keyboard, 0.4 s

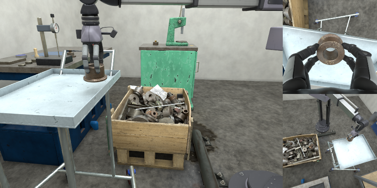R -178 152 682, -2 100 5, 4 5 -100, 56, tips 19 -34 146, 18 38 147, -18 40 147, -18 -36 146. Camera 868, 0 36 93, 100 1 0

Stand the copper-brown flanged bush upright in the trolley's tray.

> a55 s78 k1 e2 l1 x15
